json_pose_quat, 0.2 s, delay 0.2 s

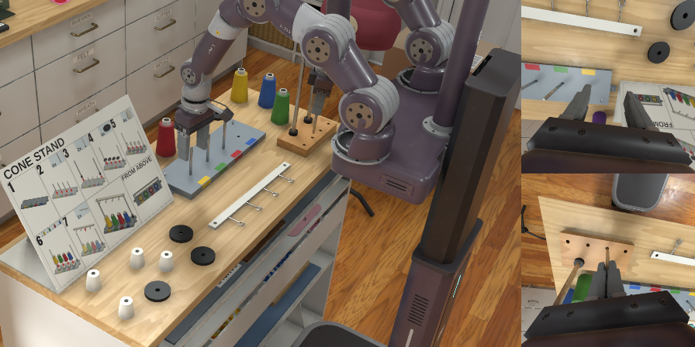R 345 -210 107, 9 3 -100, -34 94 0, 7. L 487 209 132, 1 1 -100, 10 100 1, 60. Base. Camera -371 1495 1188, 37 -72 -59, -85 -51 9
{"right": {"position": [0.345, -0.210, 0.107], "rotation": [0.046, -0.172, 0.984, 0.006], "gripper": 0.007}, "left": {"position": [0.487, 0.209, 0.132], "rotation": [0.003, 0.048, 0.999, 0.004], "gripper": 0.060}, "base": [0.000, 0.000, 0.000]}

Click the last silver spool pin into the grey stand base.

{"right": {"position": [0.335, -0.155, 0.141], "rotation": [0.046, -0.156, 0.987, 0.004], "gripper": 0.000}, "left": {"position": [0.487, 0.210, 0.132]}}
